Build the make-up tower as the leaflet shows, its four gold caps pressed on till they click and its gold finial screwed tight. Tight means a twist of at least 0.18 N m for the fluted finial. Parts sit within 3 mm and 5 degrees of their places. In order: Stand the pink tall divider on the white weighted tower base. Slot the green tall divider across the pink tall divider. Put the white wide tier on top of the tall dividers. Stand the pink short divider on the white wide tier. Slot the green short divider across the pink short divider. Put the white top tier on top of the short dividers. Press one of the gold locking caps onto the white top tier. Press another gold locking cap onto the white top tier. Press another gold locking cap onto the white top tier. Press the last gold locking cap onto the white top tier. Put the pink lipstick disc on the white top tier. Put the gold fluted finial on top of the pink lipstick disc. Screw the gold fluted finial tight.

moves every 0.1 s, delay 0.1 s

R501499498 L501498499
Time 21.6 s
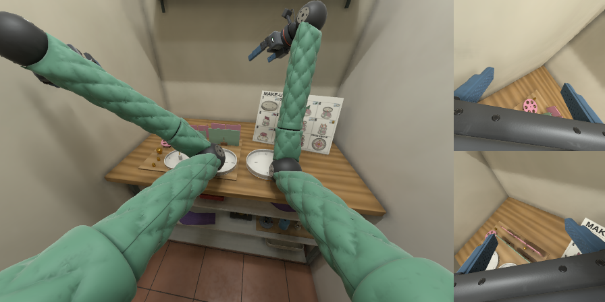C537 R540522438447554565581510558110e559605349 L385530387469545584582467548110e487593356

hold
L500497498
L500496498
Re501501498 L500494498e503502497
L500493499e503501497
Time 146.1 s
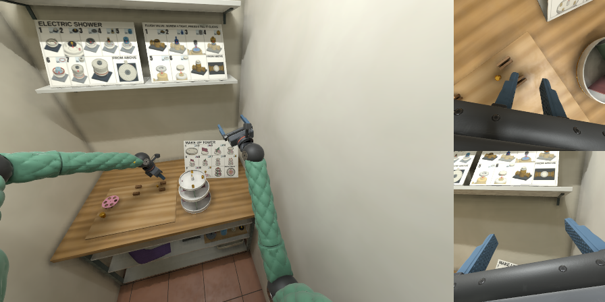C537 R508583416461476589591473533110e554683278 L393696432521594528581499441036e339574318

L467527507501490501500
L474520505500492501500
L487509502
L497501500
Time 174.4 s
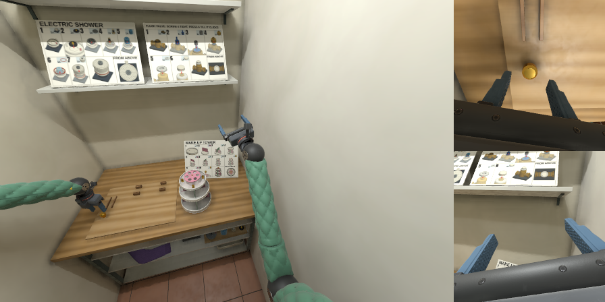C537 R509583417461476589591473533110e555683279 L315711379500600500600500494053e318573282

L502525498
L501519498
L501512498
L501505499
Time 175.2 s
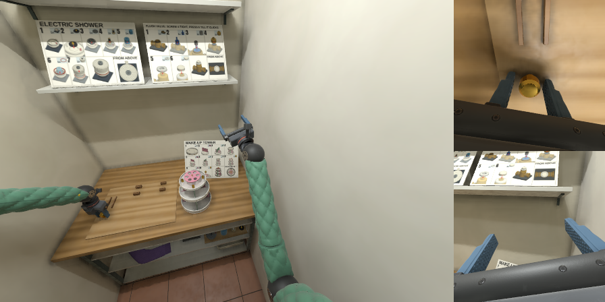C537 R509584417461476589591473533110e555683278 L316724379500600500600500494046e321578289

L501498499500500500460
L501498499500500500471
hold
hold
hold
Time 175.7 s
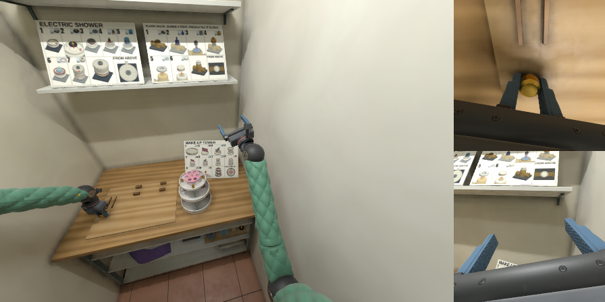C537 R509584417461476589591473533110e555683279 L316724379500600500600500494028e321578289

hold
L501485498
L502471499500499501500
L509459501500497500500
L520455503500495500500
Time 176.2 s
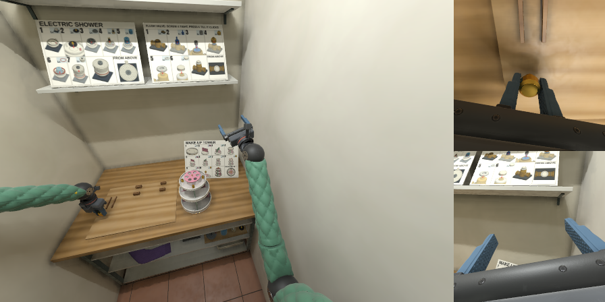C537 R509584416461476589591473533110e556683278 L317714379500600500600500496028e319573283

L532462505499491500500
L543472508499487500500e504493512
L548478510500485500500
L547479510500486500500
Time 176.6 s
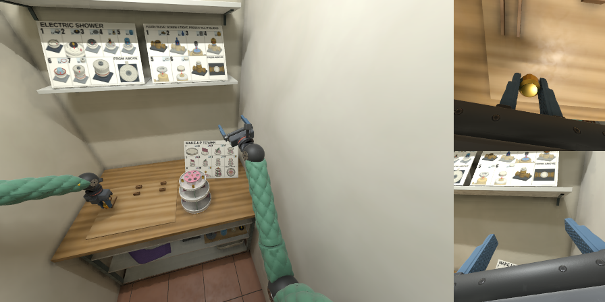C537 R509584417461476589591473533110e556683279 L331703383500600500599500511028e317570282

L547480509500486500500
L547478509500486500500
L547478508500486499500e508496521
L548478508500485499500
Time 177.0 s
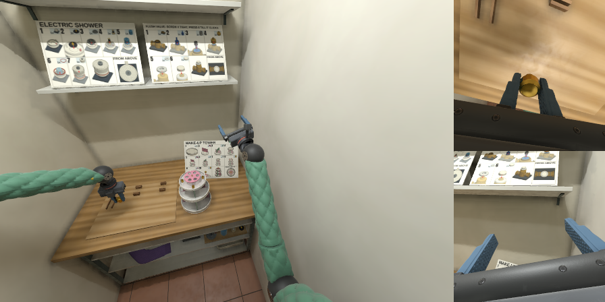C537 R509584417461476589591473533110e555683278 L351694386500600500595500532028e318568284

L548477510500485500500
L548478510500486500500
L547479509500486500500
L548479509500485500500
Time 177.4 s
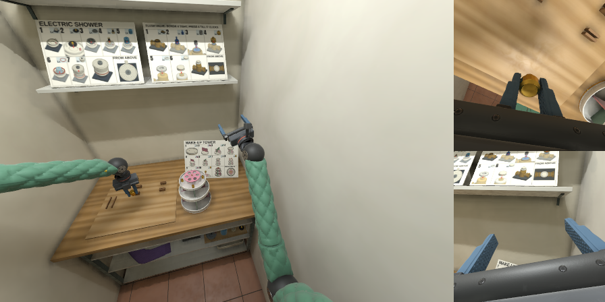C537 R509583417461476589591474533110e555683279 L371685390500600500586500552028e321565291

L548478509500485500500e515494530
L548478509500486500500
L547478509500486500500
L547479509500486500500
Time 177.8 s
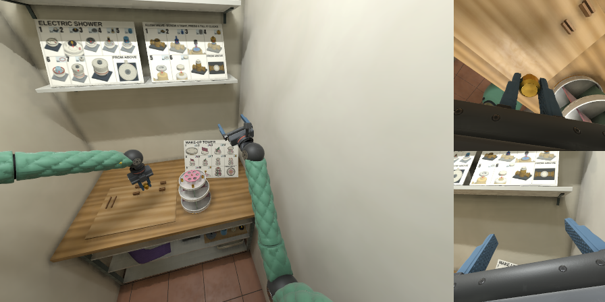C537 R509583416461476589591474533110e554682279 L392676395500600501572500569028e326562300

L548478509500486500500
L547478509500485500500
L547478509500485500500e523494533
L548478509500486500500e525493534
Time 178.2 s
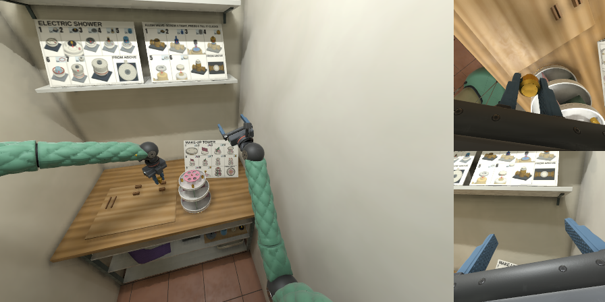C537 R508583416461476589591474533110e554682279 L411667399500600500555500584028e332561311

L549478510500486499500e526496533
L547480508500486499500e526498531
L547479508500486500500e529496532
L548478509500486500500e529495531
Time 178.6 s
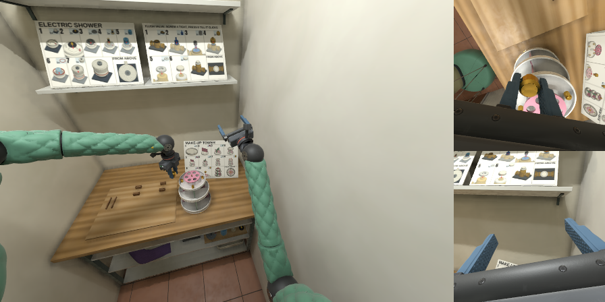C537 R508584416461476589591473533110e554683278 L434658403500600500533500594028e345557326

L548479509500485500500e530496530
L544481509500486500500e531496529
L530499505500491500500
L515511502
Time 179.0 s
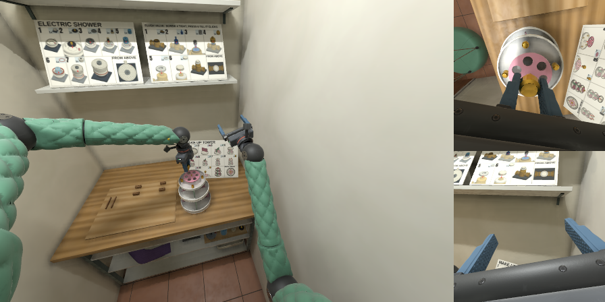C537 R508583416461476589591474533110e553683278 L452653407500600500515500599028e355555336

L503512499
L500503498501500500500
hold
hold
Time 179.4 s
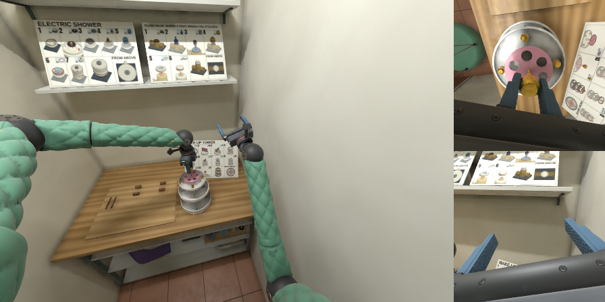C537 R508583416461476589591473533110e553683278 L452656407500600500514500599028e356557336

hold
hold
L502499499
hold
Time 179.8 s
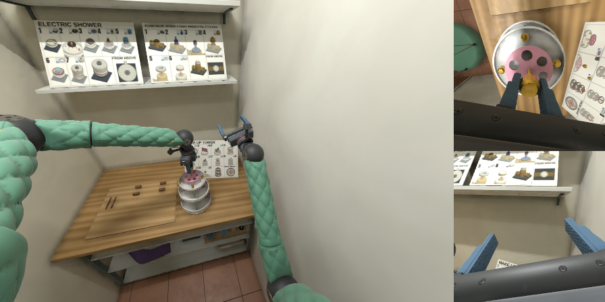C537 R508583416461476589591474533110e553683278 L453656407500600500514500599028e356557337

L501498499
hold
hold
hold
L502502499
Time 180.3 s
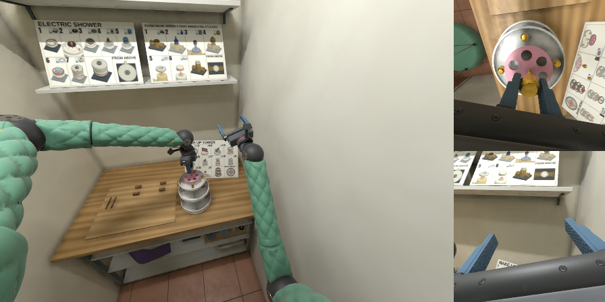C537 R508583416461476589591473533110e553683278 L453656407500600500514500599028e356557337

L501507498500499500500
L501511498
L501512498
L501509498
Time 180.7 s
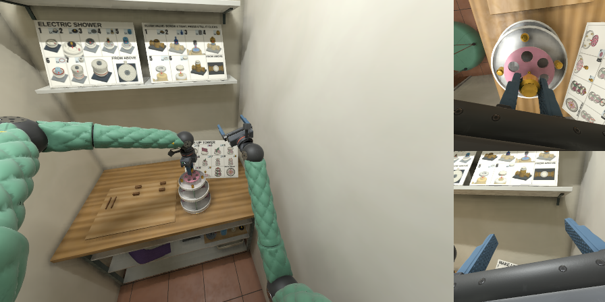C537 R508583416461476589591474533110e553683278 L453660407500600500513500599028e357559337

L501507498
L501505499
L501503499
L500501499
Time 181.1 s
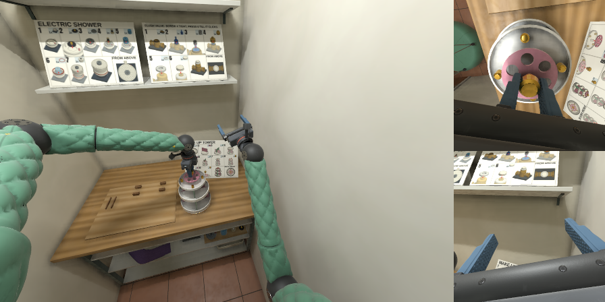C537 R508583416461476589591473533110e553683278 L453664407500600500513500599028e358561338

hold
hold
L501500499500522501500e506501505
L501500499500544501500
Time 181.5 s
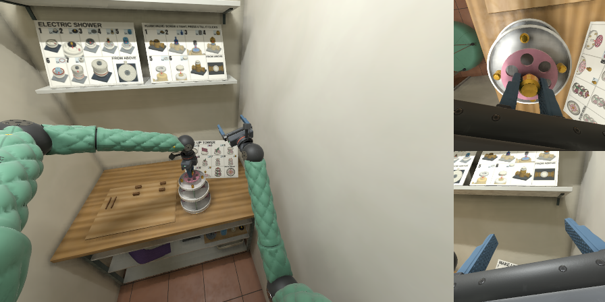C537 R508583416461476589591474533110e553683278 L453664407500600500513500599028e357561338

L501500499500552500500e507500506
L500500498500552500500
L500500498500553501500
L500500498500553501500e504502504
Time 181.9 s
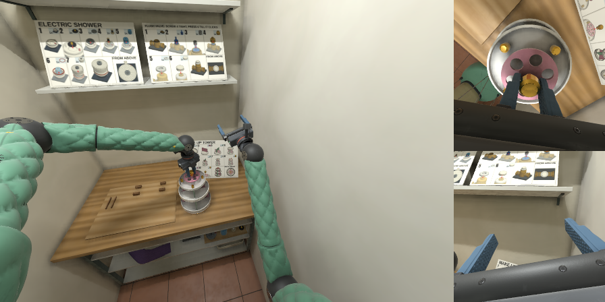C537 R508583416461476589591473533110e553683278 L453664407500600500575500566028e358560338

L501500499500553500500
L501500499500553501500e505502505
L501500499500554501500
L501500499500553500500e506501505
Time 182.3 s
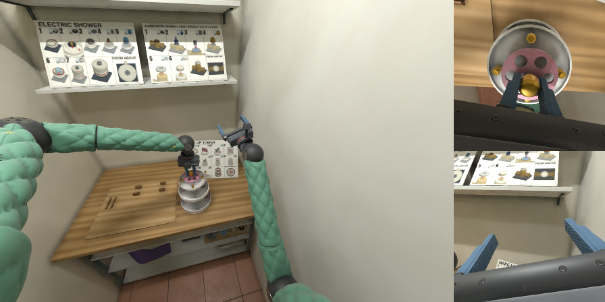C537 R508584416461476589591473533110e553683278 L453664407500600500600500494028e358559339

L501500499500552500500
L501500498500554501500
Re500499504 L501500498500554501500e505502504
L501500498500554500500
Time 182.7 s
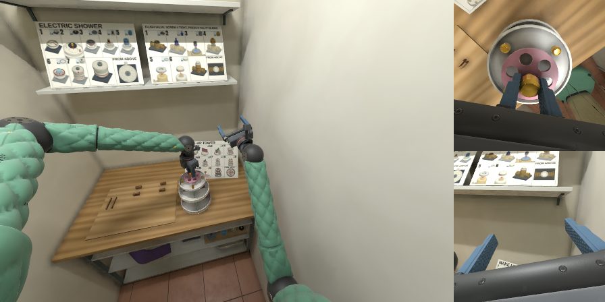C537 R508585416461476589591473533110e554683277 L453665407500600500566500425028e358560339

Re500499505 L501500499500553500500e506501505
L501500498500552501500
L501500498500554501500
L501500498500554500500e504502503
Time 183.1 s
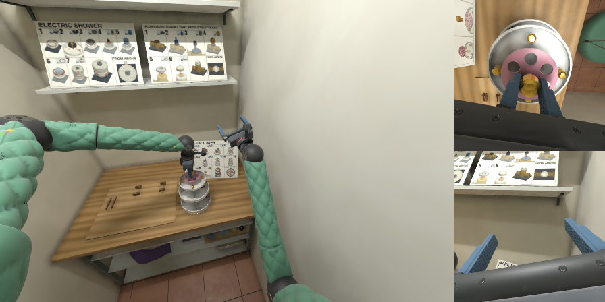C537 R508584416461476589591473533110e554683278 L453665407500600500483500401028e359558339

L501500498500552500500
L501500498500552501500
L501500498500554501500e506502505
L501500498500553500500
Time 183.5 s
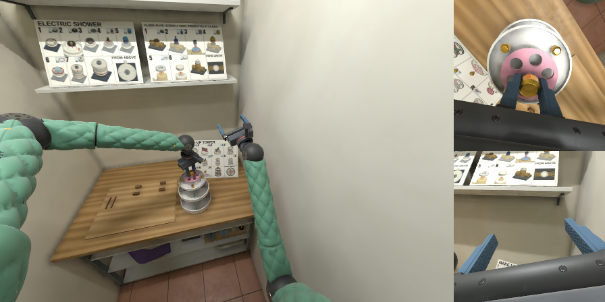C537 R508583416461476589591473533110e553682278 L453664407500600500424500435028e359557339

L501500498500553500500
L500500498500553501500e505503504
L500500498500553501500
L501500499500549500500e505501504
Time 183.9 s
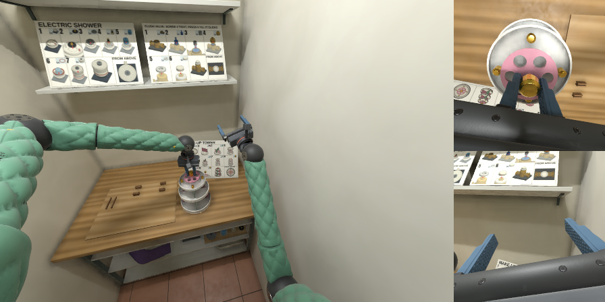C537 R508584416461476589591473533110e553683278 L453665407500600500400500508028e359557339

L501500499500532500500
hold
hold
hold
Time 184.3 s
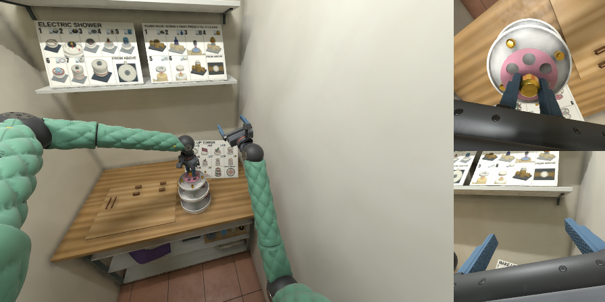C537 R508584416461476589591474533110e553683278 L453665407500600500415500553028e359556339

L501500499500500500514
L501500499500500501508
hold
hold
hold
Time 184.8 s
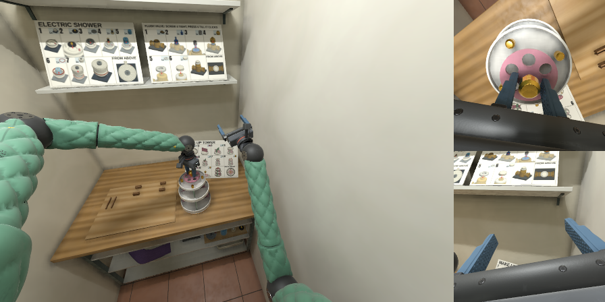C537 R508584416461476589591474533110e553683278 L453665407499600500415499553036e360556340

L501497498
L501497498501488500500
L501498498501466500500
L501498498500451500500e505505504
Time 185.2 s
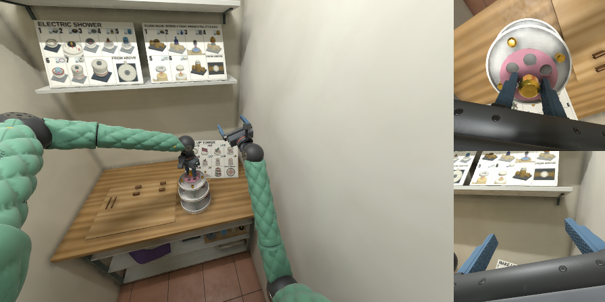C537 R508583416461476589591474533110e553683278 L453665407499600501408499540036e359556339

L501498499500447499500
L501498499501446500500
L501498499500446500500e505503504
L501499498500445500500
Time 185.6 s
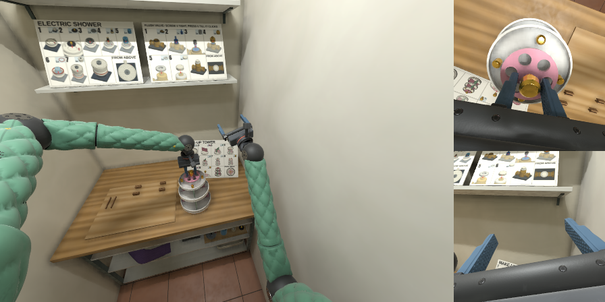C537 R508583416461476589591473533110e553683278 L453664407499600500407500463036e359557339

L501498499501446500500
L501499498501446500500e502506502
L501498498500447500500
L501498499500446500500e505504504
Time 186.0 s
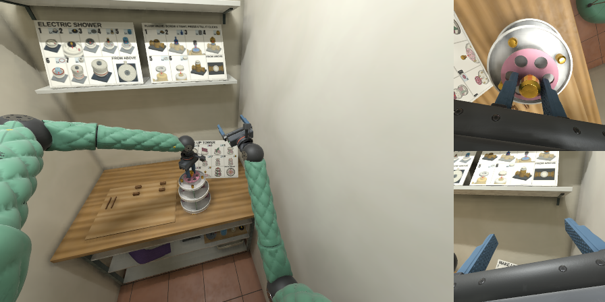C537 R508584416461476589591473533110e553683278 L453665407500600500463500407036e359558339

L501499499500447500500
L501498499501447500500e504503503
L501498498501447500500
L501497498501446500500
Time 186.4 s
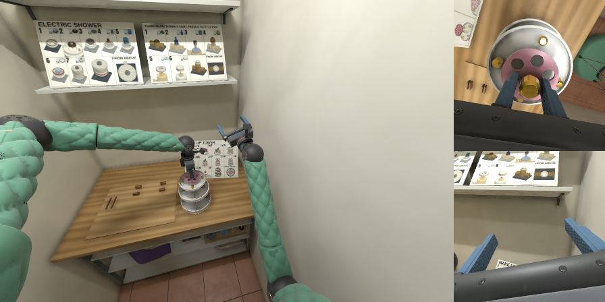C537 R508583416461476589591474533110e553682278 L453665407500600500542501409036e359558339

L501498498500447500500e505505504
L501499499500447500500
L501498499501446500500
L501498498501447500500e504504503
